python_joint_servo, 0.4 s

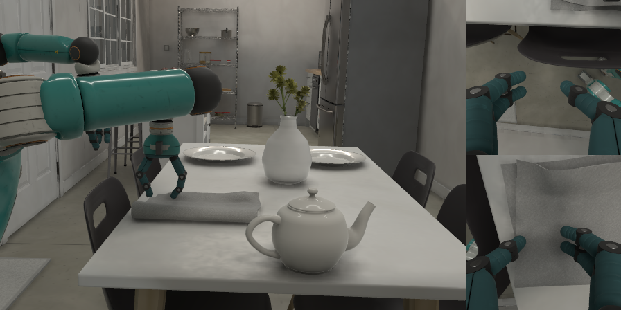R joints 120 42 -84 89 -85 82 -61, 532 -21 795, 0 -1 -100, 69 -72 1, 45, tips 0 -32 146, 12 30 146, -12 31 147. L joints 128 76 -80 121 -81 86 -64, 472 171 905, 15 0 -99, -73 -68 -11, 45, tips 0 31 146, 12 -31 147, -12 -31 147. Torso joints 341. Camera -246 -1051 1140, 69 70 -19, 71 -70 2
right.servo_j([2.100, 0.734, -1.472, 1.545, -1.476, 1.439, -1.070])
right.gripper.move(0.045)
right.move_thumb(0.000, -0.032, 0.146)
right.move_index(0.012, 0.030, 0.146)
right.move_middle(-0.012, 0.031, 0.147)
left.servo_j([2.230, 1.327, -1.400, 2.107, -1.407, 1.495, -1.123])
left.gripper.move(0.045)
left.move_thumb(0.000, 0.031, 0.146)
left.move_index(0.012, -0.031, 0.147)
left.move_middle(-0.012, -0.031, 0.147)
torso.move(0.341)

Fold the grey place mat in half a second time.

right.servo_j([2.095, 0.735, -1.474, 1.545, -1.481, 1.435, -1.072])
right.gripper.move(0.046)
right.move_thumb(0.000, -0.033, 0.145)
right.move_index(0.012, 0.031, 0.146)
right.move_middle(-0.012, 0.031, 0.146)
left.servo_j([2.230, 1.323, -1.400, 2.102, -1.406, 1.497, -1.125])
left.move_thumb(0.000, 0.031, 0.145)
left.move_middle(-0.012, -0.030, 0.147)
